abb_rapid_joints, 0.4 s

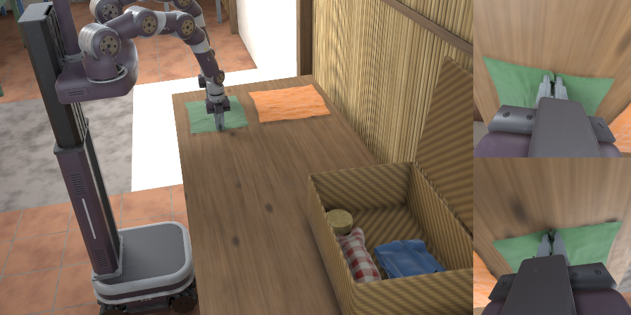R joints -33 82 14 62 1 21 122, 430 57 13, 0 1 -100, -100 -1 0, 11. L joints 18 70 31 68 -2 12 73, 425 311 13, -1 0 -100, 100 0 -1, 11. Torso joints 885. Base. Camera 273 -1733 1011, 10 83 -54, 98 -17 -8
T_ROB_R: MoveAbsJ [-33.4,82.2,14.2,62.4,1.1,20.9,122.1], vmax, fine, tool0;
T_ROB_R: g_MoveTo 10.7;
T_ROB_L: MoveAbsJ [18.3,70.3,31.0,67.5,-1.6,11.5,73.0], vmax, fine, tool0;
T_ROB_L: g_MoveTo 11.3;
Set_torso [884.6];
Set_base [0.0,0.0,0.0];

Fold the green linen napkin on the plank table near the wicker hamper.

T_ROB_R: MoveAbsJ [-33.3,82.6,14.2,62.1,1.1,20.8,121.9], vmax, fine, tool0;
T_ROB_R: g_MoveTo 5.7;
T_ROB_L: MoveAbsJ [18.3,70.6,31.0,67.4,-1.6,11.5,73.0], vmax, fine, tool0;
T_ROB_L: g_MoveTo 5.3;
Set_base [0.0,-0.1,0.0];
